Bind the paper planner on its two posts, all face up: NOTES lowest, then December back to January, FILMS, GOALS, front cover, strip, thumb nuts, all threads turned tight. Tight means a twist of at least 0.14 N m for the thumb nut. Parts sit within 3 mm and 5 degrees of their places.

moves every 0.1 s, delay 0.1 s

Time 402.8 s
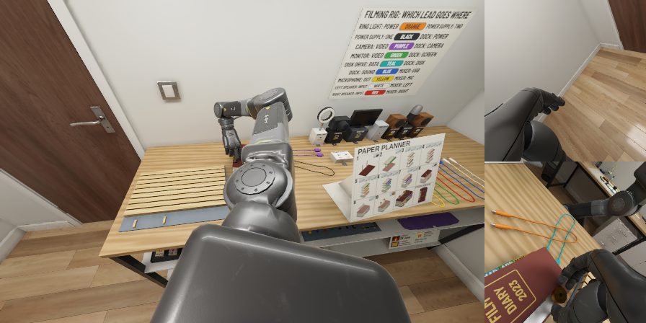C544 R494631396500600499543499410029t515524625i524569625m506569625r490540564l479539558e524554364 L410525163500600500597500475096t515512623i521394624m504394625r487393622l472396602e478514103 E423544

R499496499501447500500
R499498499501448500500
R499499499500447500500
R499499500500447500500
R498499499500447499500e523495495
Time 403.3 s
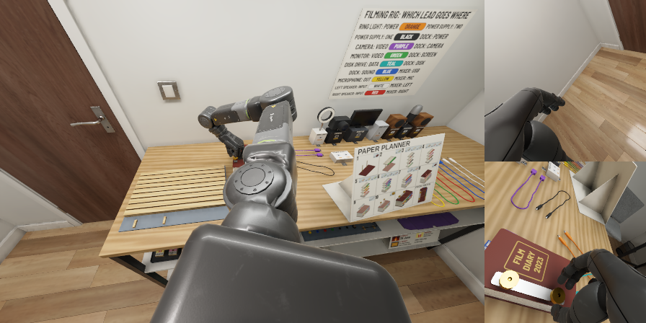C544 R494630397500600499600500491029t515524625i524569625m506569625r490540566l478539559e529552363 L410525163500600500597500475096t515512623i521394624m504394625r487393622l472396602e478514103 E423544

R498499499500447500500
R498499499500447500500
R500499499500448500500
R499499499500447500500e536486483
R499499499500447501500
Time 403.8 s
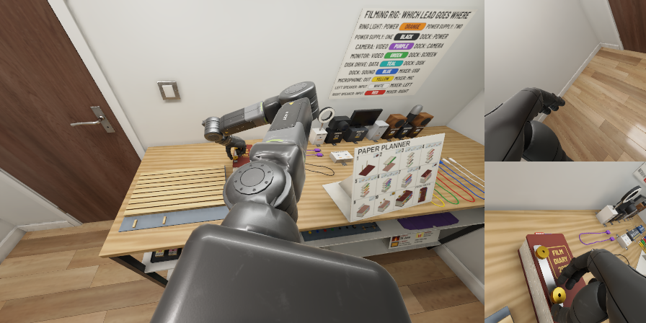C544 R494630396501600499566500575029t515524625i524569625m506569625r490540566l478539559e544547357 L410525163500600500597500475096t515512623i521394624m504394625r487393622l472396602e478514104 E423544

R500499499500447501500
R500499499500448501500e533480476
R500501500500447501500
R500504500500447501500
R500505501500453501500
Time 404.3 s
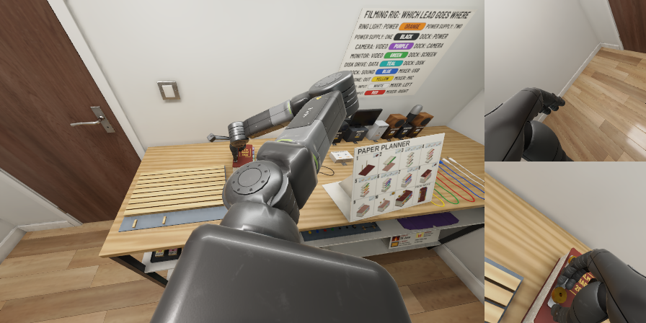C544 R494631396501600499478501597029t515524625i524569625m506569625r490540566l478539559e557537346 L410525163500600500597500475096t515512623i521394624m504394625r487393622l472396602e478514104 E423544

R500505501500464501500
R500503501500478501500e497489499
R500501501500490501500
hold
hold
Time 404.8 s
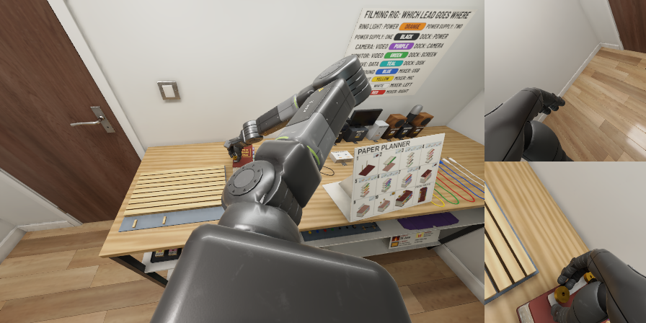C544 R494632396500600499444501583029t515524625i524569625m506569625r490540566l478539559e557531345 L410525163500600500597500475096t515512623i521394624m504394625r487393622l472396602e478514104 E423544

hold
Rt500503500i500497500m500497500
R498499500501501500500t500506500i500495500m500495500
R498499500501504500500i500495500m500495500
R498499500500508500500t500504499i500498499m500498499
R499499500500515499500t501516495i499493498m500492497r500501498l501500499
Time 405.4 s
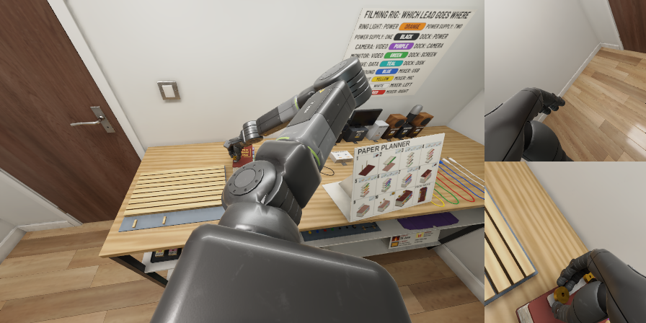C544 R494632396500600500446500584021t515529625i524564625m506565626r490540566l478539559e557533345 L410525163500600500597500475096t515512623i521394624m504394625r487393622l472396602e478514104 E423544

R499500499500523499500t502522493i499491497m500490496r500500497l501500497
R498500500500537500500t503523492i498489497m500490496
R498499500500550500500t504524491i498488496m499489495r500500497e488525514
R498499500500558499500t504525490i498488496r500500497l501500498
R498499500500560499500t504525491i498487496m499489496l501501498
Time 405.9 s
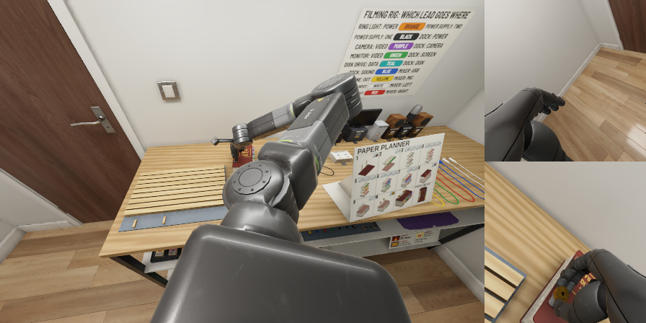C544 R494632397499600500505500600016t514532624i523563625m506562624r490540562l479539556e554543350 L410525163500600500597500475096t515512623i521394624m504394625r487393622l472396602e477514104 E423544

R498499501500560499500t503522492i498488496m500490496r500500497l500500498e461520525
R499499501500559499500t503520493i498489497l500500498
R499499500500558499500t503517494i499492497m501493497r500501497l500500498
R499499500500559499500t503514496i499493498m500494498l500501498
R499499500500560499500t502512496i499494498m500495498
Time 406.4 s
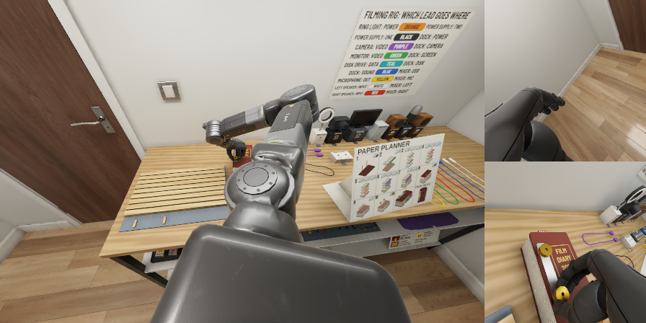C544 R494633397500600500588500547016t515531624i524563625m506562625r491540558l479540553e535551361 L410526163500600500597500475096t515512623i521394624m504394625r487393622l472396602e478514103 E423544

R498499500500560500500t502511497m500495498r499501499l500501499
R499499500500560500500t502510497i499495498m500496498l500501499
R499499500500559500500t502511497i499494498m500495498r499501499
R499499500500558500500t503513496i499493498m500494498r500501499l500501499
R499499500500559500500t503516495i499491498m500492497r500502499
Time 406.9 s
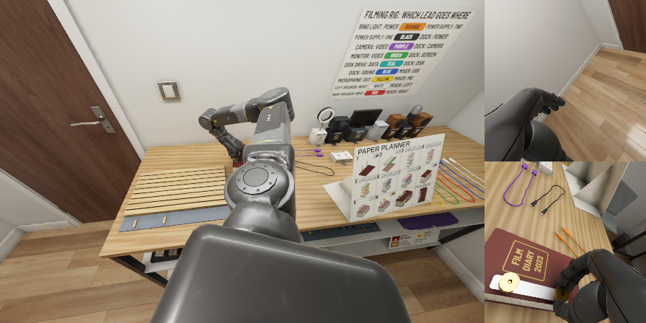C544 R494633397501600500584500446017t515531624i524563625m506563625r490542557l478541551e524554364 L410525163500600500597500475096t515512623i521394624m504394625r487393622l472396602e478514103 E423544

R499499500500558501500t503518495
R499499500500557501500t502518494i498490497
R499499500500547500500t502516495
R499499499500535500500t502514496i498492498
R499499499500519500500t502512497i498493498m500494498
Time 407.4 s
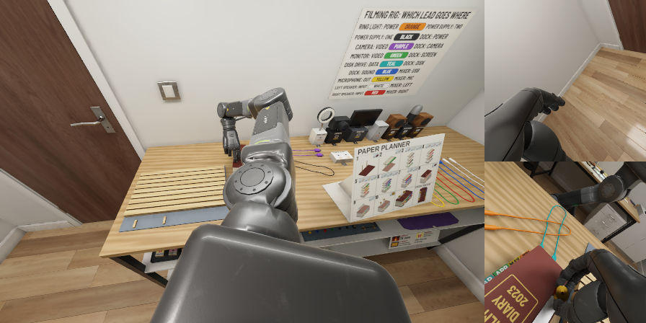C544 R494633397501600500507500400016t515532624i524563625m506562625r490543556l478542551e526554364 L410525163500600500597500475096t515512623i521394624m504394625r487393622l472396602e478514103 E423544

Rt502511497
Rt502510497i499494498m500495498
Rt502509497i499495498m500496498
Rt501508498i499495499m500496499
Rt501504499i499498499m500498499
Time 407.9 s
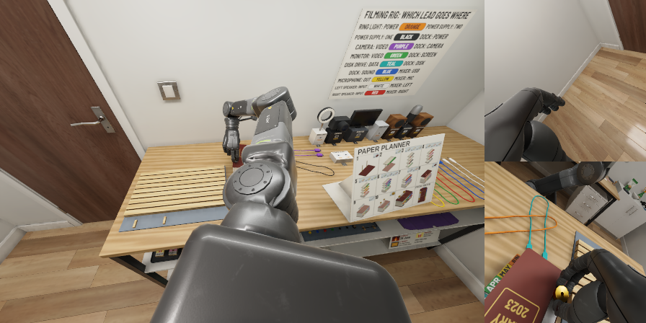C544 R494633397500600500496500400019t515530624i524564625m506563625r490543556l478542551e526554363 L410526163500600500597500475096t515512623i521394624m504394625r487393622l472396602e478514103 E423544

Rt499500500i500499500m500499500
Rt500499500i500501500m500501500
Rt500499500i500501500m500502500
Rt500498500i500502500m500502500
Rt500497500i500503500m500503500
Rt500496500i500504500m500504500
Ri500503500r500499502l500499501
Ri500501500r500496504l501497503
Rr500499505l500499504
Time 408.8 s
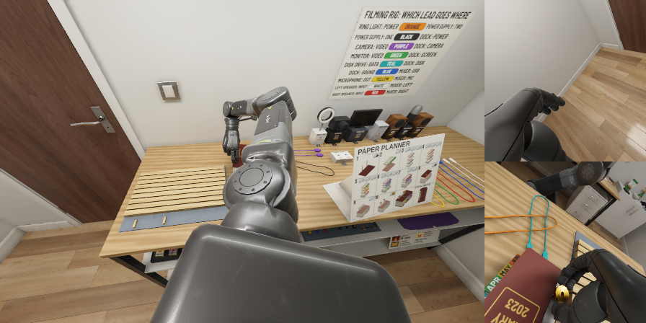C544 R494633397500600500496500400029t515525624i524569625m506568625r490543557l478541551e527553363 L410525163500600500597500475096t515512623i521394624m504394625r487393622l472396602e478514103 E423544

R499497499500494500500r500499503l500499503
R499496499500483500500r500501505l500501504
R498495499500469500500l501499504
R498494499500457500500l501499504
R498494499500449500500r500500502
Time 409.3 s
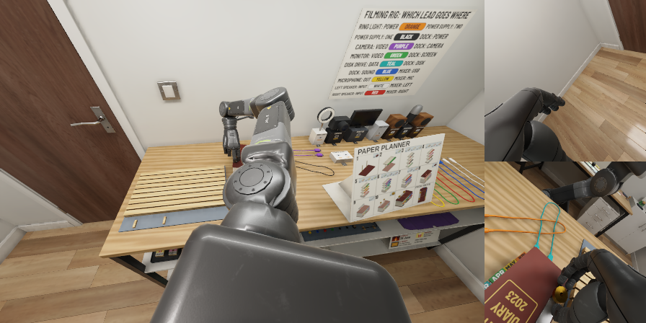C544 R494631397500600500526500403029t515525624i524569625m506568625r490541564l479540558e524554364 L410525163500600500597500475096t515512623i521394624m504394625r487393622l472396602e478514103 E423544

R498495500500448500500
R498496500500447499500r500499501
R499497499501448499500r500499501
R499499499501448500500
R499499499500448500500
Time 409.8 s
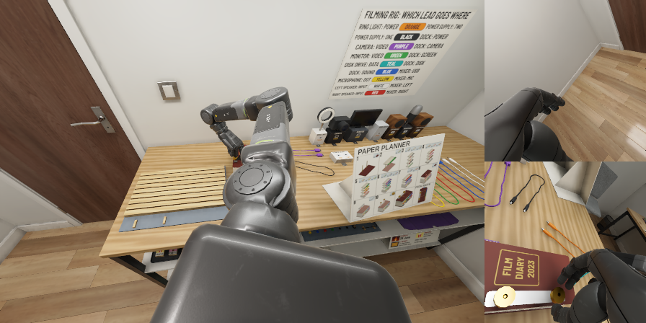C544 R494630397500600500589500455029t515525624i524569625m506568625r490540566l479539559e526553364 L410526163500600500597500475096t515512623i521394624m504394625r487393622l472396602e478514103 E423544

R499499499500448499500e521493495
R499499499500448499500
R499499499500448500500
R499499499500447500500e532487487
R499499499500447500500
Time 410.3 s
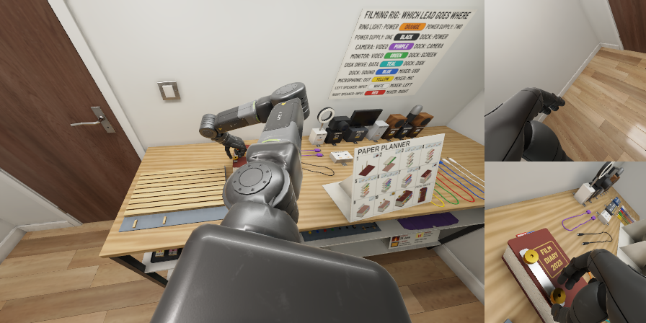C544 R494630397500600500585500552029t515525624i524569625m506568625r490540566l479539559e540547359 L410526163500600500597500475096t515512623i521394624m504394625r487393622l472396602e478514103 E423544

R499499499500447500500
R500499499500448500500e533480479
R500500499500448500500
R500501499500448500500e527481478
R500503500500448500500
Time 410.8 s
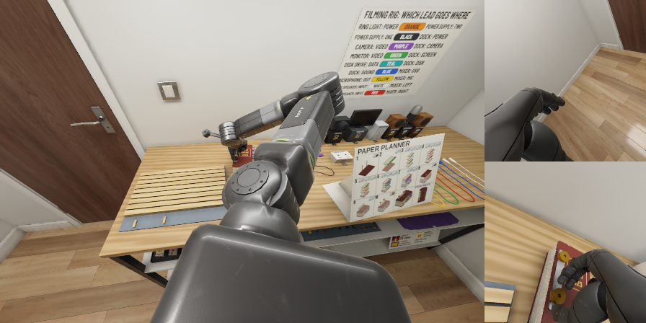C544 R494630396501600500508500600029t515525624i524569625m506568625r490540566l479539559e555537349 L410525163500600500597500475096t515512623i521394624m504394625r487393622l472396602e478514104 E423544

R500505500500454501500
R500505501500464501500
R500504501500478501500
R500501501500490501500
R500500501
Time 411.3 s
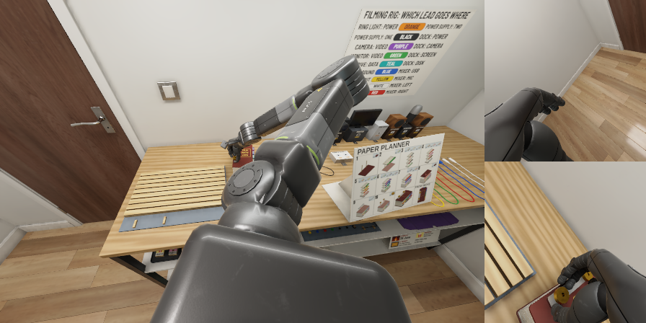C544 R494633396500600501448500585029t515525624i524569625m506568625r490540566l479539559e556531346 L410526163500600500597500475096t515512623i521394624m504394625r487393622l472396602e477514104 E423544

hold
hold
R499499500499501500500t500503500i500497500m500498500
R498499500t500505500i500495500m500495500
R498499500499504500500i500495500
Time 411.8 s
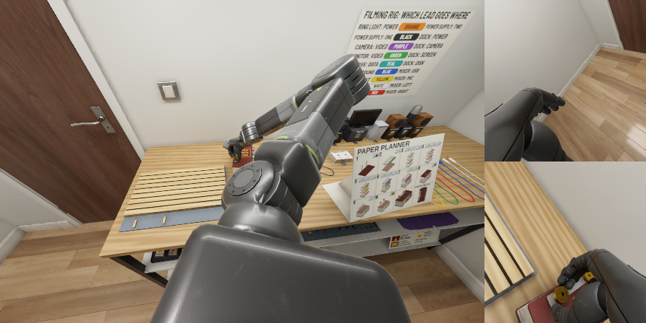C544 R494633396500600500447500585027t515526624i524567625m506568625r490540566l479539559e555531346 L410526163500600500597500475096t515512623i521394624m504394625r487393622l472396602e477514104 E423544

R498499500500509500500t500502500i500498500m500498500
R499499499500516500500t501510497i499496498m500497498r500500499l500500499
R499499499500523499500t502522493i499491497m499492496r500500497l500500498e504516501
R499499500500537499500t502523492i499490497m499490496l501500497
R498499500500549499500i499490497m499489496r500500497
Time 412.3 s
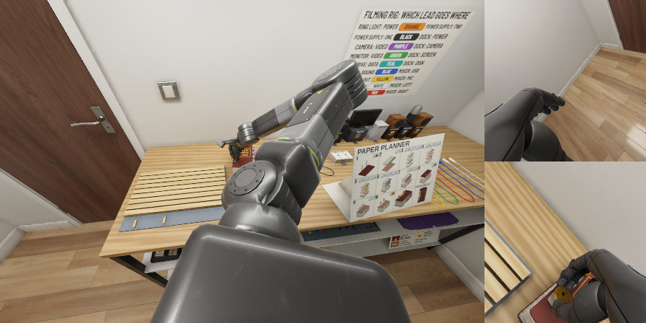C544 R494632396500600499472501596016t515532624i524562624m506564624r490540564l479539558e556537347 L410525163500600500597500475096t515512623i521394624m504394625r487393622l472396602e478514104 E423544

R498499501500557499500t502521492r500500497l501501497
R499499501500558499500t503524491i498488496m500487495r500500497e469523523
R499499500500559499500t503525490m500486494r500500497l500500498
R499499500500558499500r500500497l500500498
R499499500500558498500t502522492i498491497m499488495l500500498
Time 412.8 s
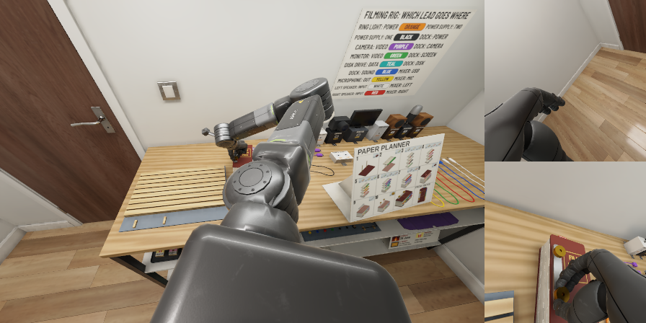C544 R494633396499600500565501576015t515532624i524561624m507563625r490540560l479540554e542547358 L410526163500600500597500475096t515512623i521394624m504394625r487393622l472396602e478514103 E423544

R499499499500559499500t502519494i498492498m499491497r500501498l500501498
R499499499499559499500t502516495i498493498m499492497r500501498
R499499499499558499500t502513496i499494498m500493497l500501499
R499499499499558499500t501510497i499495498m500494498r499501499l500501499
R499499499500557500500t500508498i499496499
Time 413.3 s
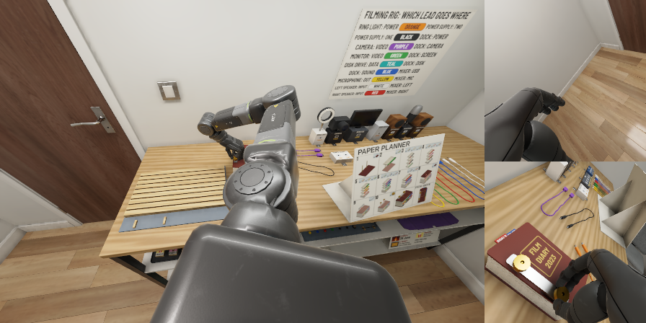C544 R494633397500600499599500484016t516532624i524562625m506564625r491541557l479541552e526553363 L410526163500600500597500475096t515512623i521394624m504394625r487393622l472396602e478514103 E423544

R499499499500558500500r499501499l500501499
R499499499500558500500t500511497i499495499m500493498r500502499
R498499499500558500500
R498499499500555500500t501511497
R498499499500547500500t501509497m499494497
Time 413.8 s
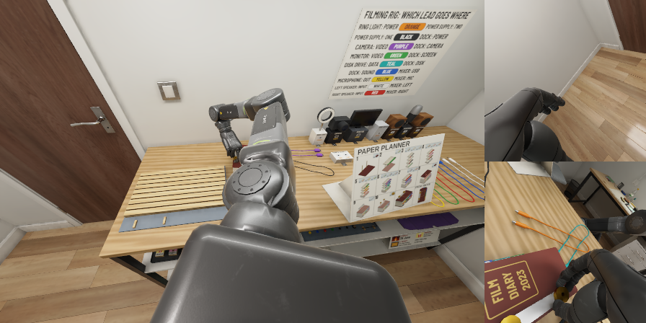C544 R494633397500600499537499407017t515531624i524562625m507564625r490543556l478542551e523554364 L410526163500600500597500475096t515512623i521394624m504394625r487393622l472396602e478514103 E423544

R498499499500535500500t500508498i499496499m499495498
R498499499500519500500t500507498
R498499500500507500500t500509498m500495498
Rt500510497i499495498m500494497
hold
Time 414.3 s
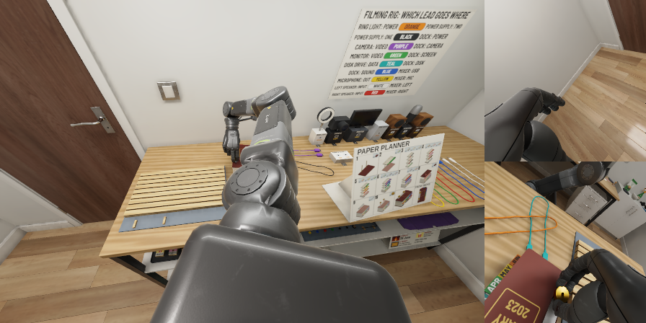C544 R494633397500600499495499400017t516531624i524562625m506564625r490543556l478542551e526553364 L410526163500600500597500475096t515512623i521394624m504394625r487393622l472396602e477514103 E423544

hold
Rt500505499i499497499m500497499
Rt500499500i500500501m500500501
Ri500501500m500501500
R498499499t500498500i500502500m500502500
R498499499t500498500i500502500
Rt500497500i500503500m500503500
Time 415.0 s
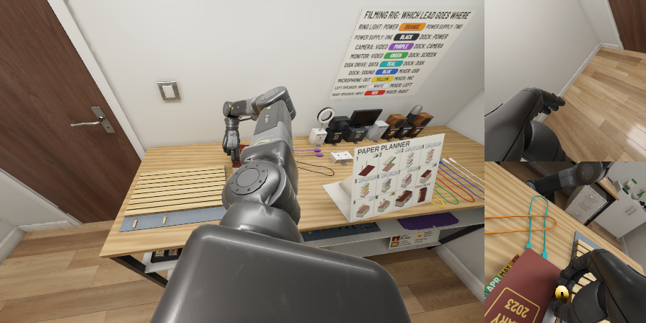C544 R494633397500600499496499400022t516529624i524565625m507566625r490543556l478542551e526553364 L410526163500600500597500475096t515512623i521394624m504394625r487393622l472396602e478514103 E423544

Rt500497500i500503500
hold
Ri500502500r500498504l500498504
Rt499499500r500499503l500499503
R499498499500494500500r500498507l501498506
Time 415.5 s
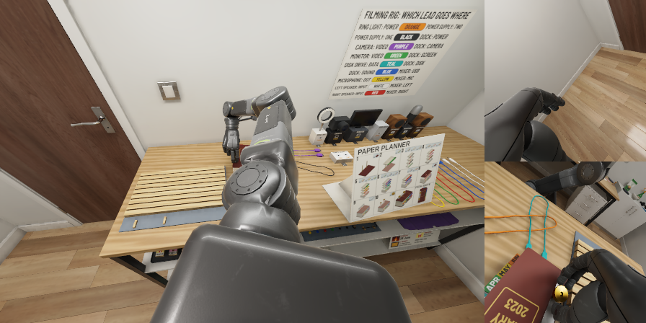C544 R494633397500600499496499400028t516526624i524568626m507568625r490542559l478540553e526553364 L410526163500600500597500475096t515512623i521394624m504394625r487393622l472396602e478514103 E423544

R499496499500483500500r500500504
R498495499500469500500t500499500r500500504l500500503
R498494500500457500500m500501500r500500502l500500502
R498494500500450500500r500500502l500500502
R498495499500448500500
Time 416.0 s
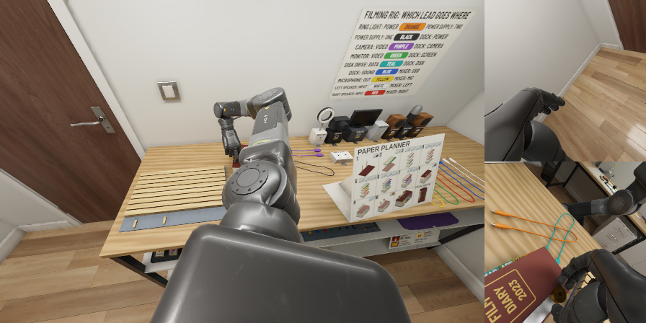C544 R494631397500600499551499414029t515525624i524568626m507569625r490541564l478540558e523554364 L410526163500600500597500475096t515512623i521394624m504394625r487393622l472396602e478514103 E423544

R499496499500448500500r500500502
R499497499500448500500r500499501
R499498499501448500500r500499501
R498499499501448500500
R499499499500447500500
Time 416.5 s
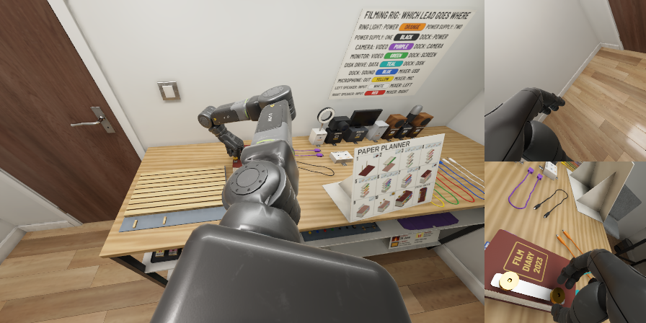C544 R494630397500600500599500489029t515525624i524568626m507569625r490540566l478539559e528551363 L410526163500600500597500475096t515512623i521394624m504394625r487393622l472396602e478514103 E423544

R499499499500448500500e524490493
R499499499500449500500
R499500499500449500500
R500500499500448500500
R499499499500448500500e531480483
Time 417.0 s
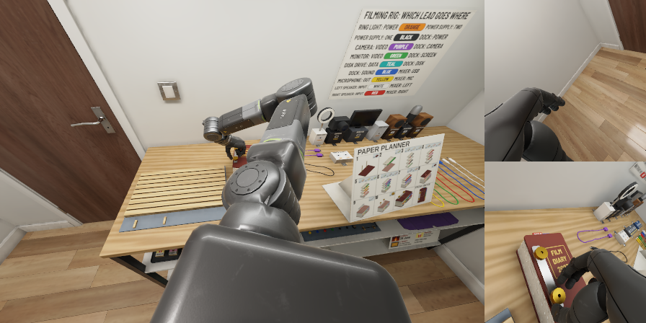C544 R494630397500600499569501573029t515525624i524568626m507569625r490540566l478540559e541544358 L410526163500600500597500475096t515512623i521394624m504394625r487393622l472396602e478514103 E423544

R499499499500448500500
R499499499500448501500
R500501499500448501500e528478478
R500503500500448501500
R500504501500454501500
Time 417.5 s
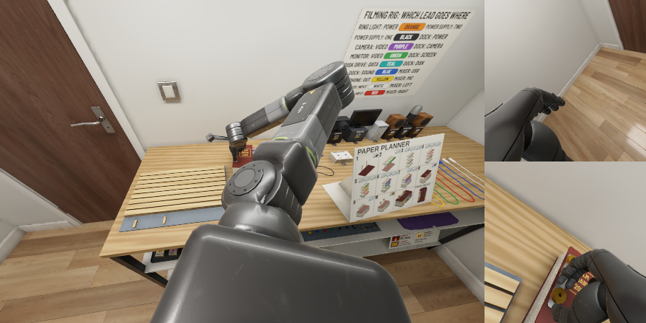C544 R493631396501600499484501599029t515525624i524568626m507569625r490540566l478540559e554534348 L410526163500600500597500475096t515512623i521394624m504394625r487393622l472396602e477514104 E423544

R501505501500464501500
R500504501500478501500
R499501501500490501500
hold
R500499500
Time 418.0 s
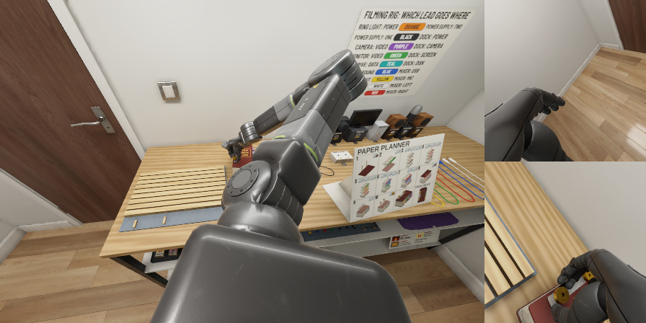C544 R493633396500600499449500586029t515525624i524568626m507569625r490540566l478540559e554529347 L410526163500600500597500475096t515512623i521394624m504394625r487393622l472396602e478514103 E423544

hold
Rt500502500i500497500m500497500
Rt500504500i500494500m500495500
hold
R499499500501504499500t500504500m500496500
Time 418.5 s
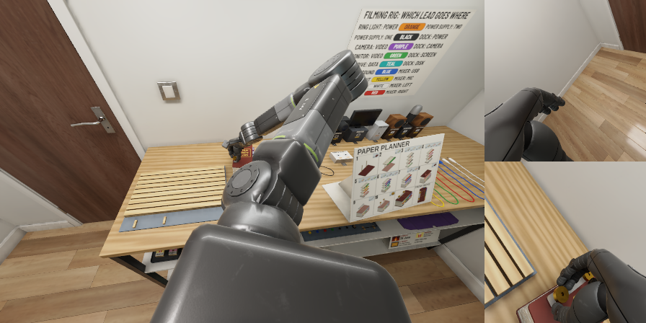C544 R494633396500600500449500586022t515528624i524564626m507565625r490540566l478540559e554529347 L410526163500600500597500475096t515512623i521394624m504394625r487393622l472396602e478514103 E423544

R499499500501508499500t500501500m500499500
R499499500500515500500t500507498i499495498m499496498r500500499
R499500500500523500500t501516495i498491497m499492496r500500497l501500498
R499500500500537500500t502515495
R499499500500550500500t502516495i498491497r500500497l501500497e488523514
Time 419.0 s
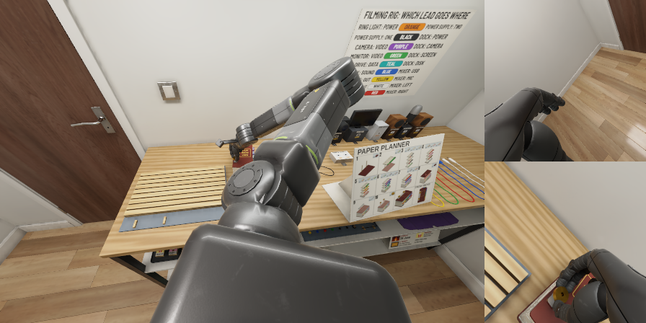C544 R494633397500600500482500598016t515531623i524562625m506562624r490540564l479540557e554535348 L410526163500600500597500475096t515512623i521394624m504394625r487393622l472396602e478514104 E423544

R499499500500556500500t503518494i498490497m500493498r500500497
R499499500500558499500t503521493i498488496m500492497l500500498
R499499500500558499500t503523491i498487495m500491496r500500497l500500498
R499499500500559499500m500491496l500500498
R499499501500558499500t503520493i498489496m500492497r500501497l500501498
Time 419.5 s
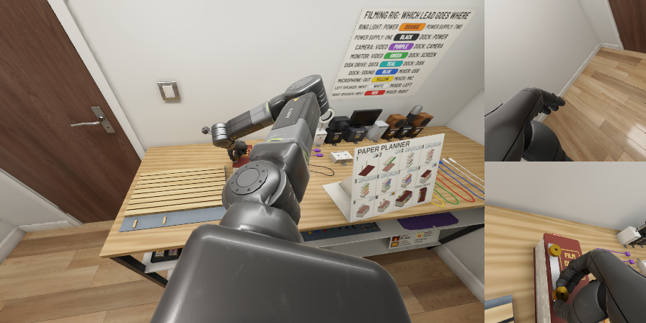C544 R494633396499600500573500568015t515531623i524561625m506562624r490540560l479540554e540546358 L410526163500600500597500475096t515512623i521394624m504394625r487393622l472396602e478514103 E423544

R499499501499558499500t503518494i498490497m500493498r500501497l500501498
R499499500499557499500t503517494i498491497m500494498l500501498
R499499500500558499500t503515495i498492498m500494498r500501498l500501498
R499499500500558500500t502513496i498493498m500495498
R500499500500557500500t502511497m500496498r499501499l500501499
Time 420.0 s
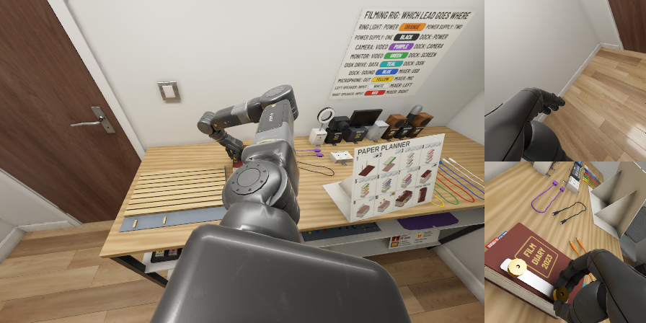C544 R494633397500600500596500473016t515531623i525562625m506562625r490542556l478541551e526553364 L410526163500600500597500475096t515512623i521394624m504394625r487393622l472396602e478514103 E423544

R500499500500557500500t502510497r499502499
R499499500500557500500i498494498m500497499
R499499500500558500500
R499499500501556500500t502511497i498493498m500496499
R499499500501546500500t502513496i498492497m500495498
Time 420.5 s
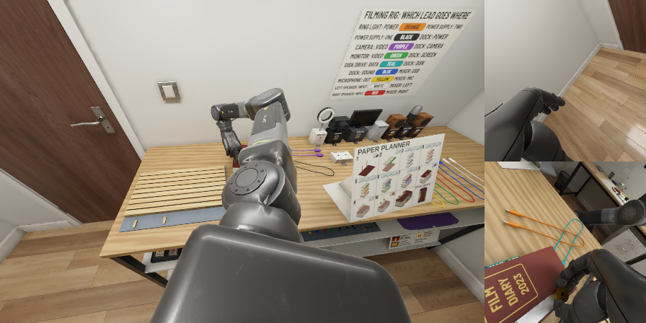C544 R494633397500600500528500404017t515531623i524562625m506563625r490543556l478542551e523554364 L410526163500600500597500475096t515512623i521394624m504394625r487393622l472396602e478514103 E423544

R499498500500535500500i498491497m500494498
R499499500500519500500
R499499500500507500500t503514496
Rt503512497m500495498
Rt503514496m500494498
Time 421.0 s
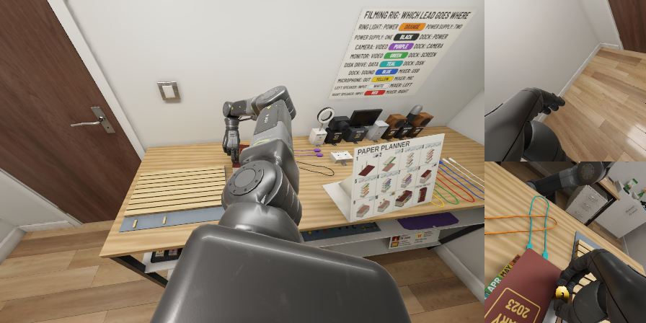C544 R494633397501600499496499400016t515531623i524562625m506563625r490543556l478542551e526553364 L410526163500600500597500475096t515512623i521394624m504394625r487393622l472396602e478514103 E423544

hold
Rt501507498i499495499m500497499
Rt499500500i500499500m500499500
Rt500499500i500501500m500501500
Rt500498500i500501500m500502500
Rt500498500i500502500m500502500
Rt500497500i500503500m500503500
Ri499503500m500503500
hold
